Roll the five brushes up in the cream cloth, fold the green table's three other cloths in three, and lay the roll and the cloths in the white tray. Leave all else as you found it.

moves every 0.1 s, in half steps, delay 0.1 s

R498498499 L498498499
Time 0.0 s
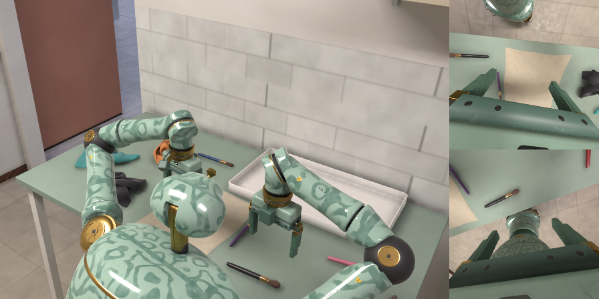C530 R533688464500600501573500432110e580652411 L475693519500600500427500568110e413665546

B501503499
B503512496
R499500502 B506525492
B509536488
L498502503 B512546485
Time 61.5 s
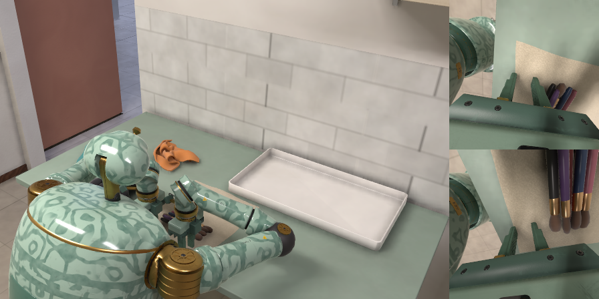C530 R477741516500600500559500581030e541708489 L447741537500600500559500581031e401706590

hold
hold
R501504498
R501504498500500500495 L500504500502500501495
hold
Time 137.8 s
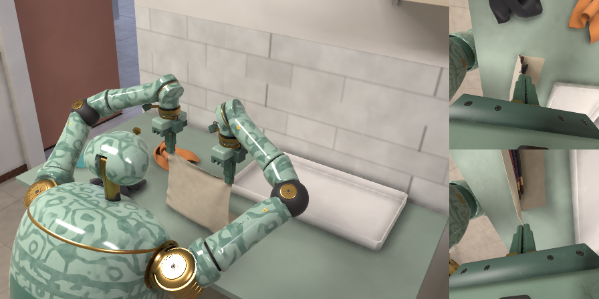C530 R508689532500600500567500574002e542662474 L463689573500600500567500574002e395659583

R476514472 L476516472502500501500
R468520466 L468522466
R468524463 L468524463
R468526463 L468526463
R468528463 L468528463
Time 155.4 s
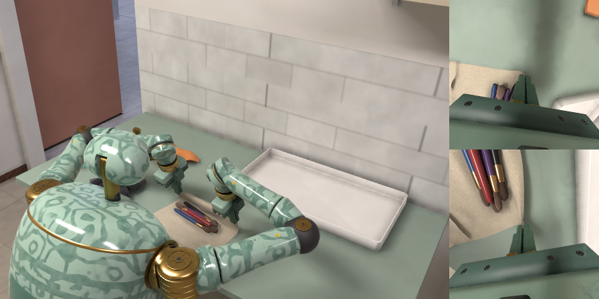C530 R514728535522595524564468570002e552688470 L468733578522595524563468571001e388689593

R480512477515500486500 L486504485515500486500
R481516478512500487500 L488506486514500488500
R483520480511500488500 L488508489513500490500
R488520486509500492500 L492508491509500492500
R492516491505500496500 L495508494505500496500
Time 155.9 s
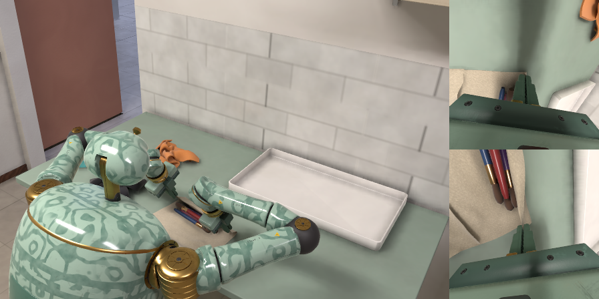C530 R508732530533587537558450565002e551688470 L464734575533587537558450564001e384691593

R495508494 L498504496
hold
hold
hold
R500500500501500498500 L498500499
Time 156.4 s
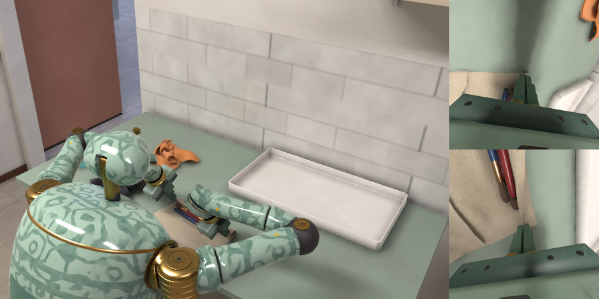C530 R507735528535585539557448563002e551689471 L463735574535585539557448563001e384691593

hold
hold
hold
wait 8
R497498498496500502500 L497498498
R495500494495500504500 L496498495497500500500
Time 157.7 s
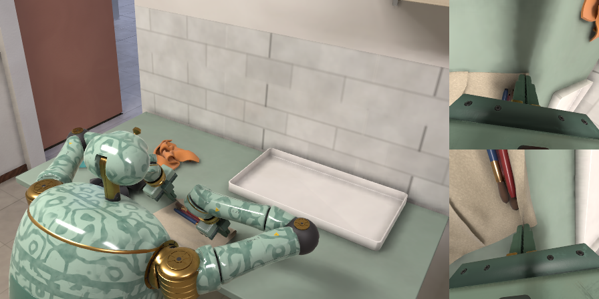C530 R507735528535585539557447563002e551689471 L463735574535585539557448563001e384691593

R493500492492500507500 L493498492495500504500
R493500490491500508500 L492500491494500505500
R491500488490500510500 L490500490494500505500
R490500490488500509500 L490500490494500505500
R493500492491502506500 L492498491496500505500
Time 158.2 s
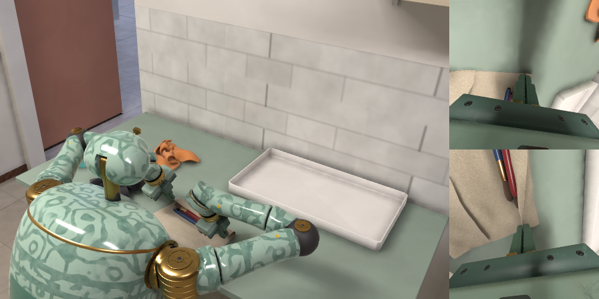C530 R505735526529590532560456567002e552690471 L462735572532588535559453565001e383691593

R496500495495500504500 L495498494498500503500
R498500496498500503500
R498500499
hold
hold
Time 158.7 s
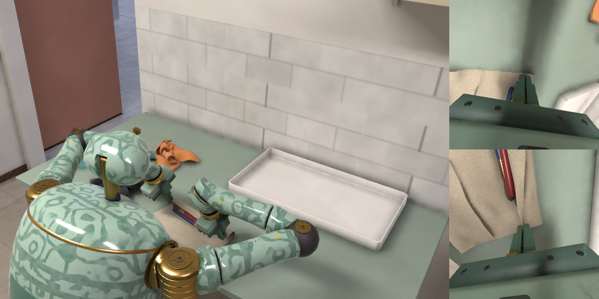C530 R505735525526593528562462568002e551691471 L461735571530590533560456566001e384691593

hold
hold
R498498499500500500510 L498498499499500502510
R498498496499500502512 L498498499499500502513
R496496495498498503500 L496496495498500503500
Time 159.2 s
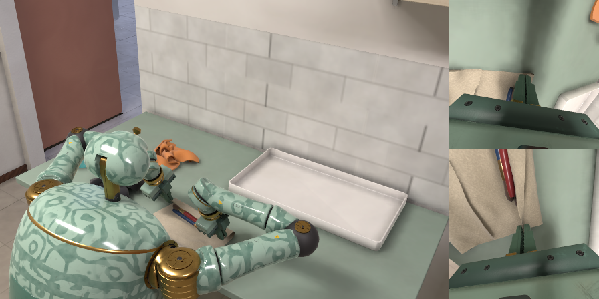C530 R504735525526593528562462568012e551691471 L461735571530590532560456567010e384691593

R494492491495498506507 L493492492492500507506
R494480488490500510500 L490480493487500510500
R494472485486500512505 L484470491484500515506
R490474483484500515500 L479472484478500519500
R486482479482500517505 L477482478477500520505
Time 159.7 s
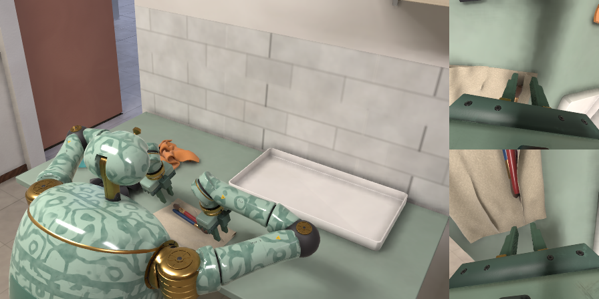C530 R503731523519596521564472572026e552690470 L458731569522594524563467570026e384688593

R476494475484500515500 L471492468478500519500
R470502470483500512504 L465500456481500518503
R465504466485500514500 L462504451484500515500
R464506468486500512500 L464506451485500514500
R469506474491500508500 L472506461489500512500
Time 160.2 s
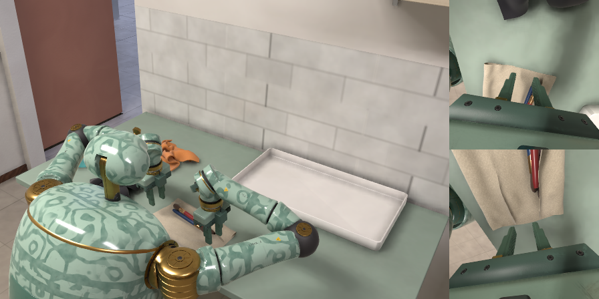C530 R496730516505600506566493574035e552692471 L450730560505600506567492574034e385687593

R479504484494500505500 L480506473492500507500
R489502492 L491502486
L496500495
hold
hold
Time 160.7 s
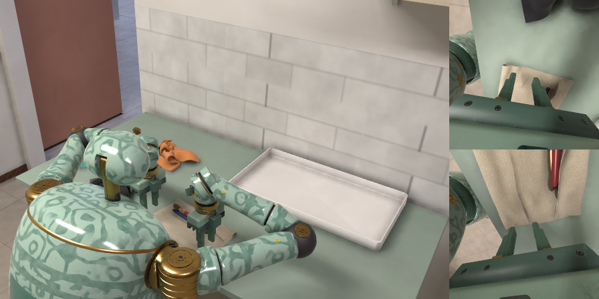C530 R492731512501600500567499575035e551694473 L446731554500600500567500574034e386689593

R498504499 L500504500
R497510500 L500510500
R499516502 L499516502
R499518502 L500520503
R499520502499502502500 L502520501
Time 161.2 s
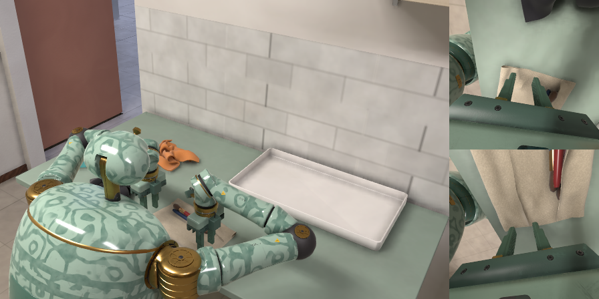C530 R491734512501600500567500575035e551695473 L446734554500600500567500574034e385691593

R498520503 L500520500
R498520503 L500522500
R497520500 L499522502500498500500
R497516500 L500516503
R499510502 L500510500
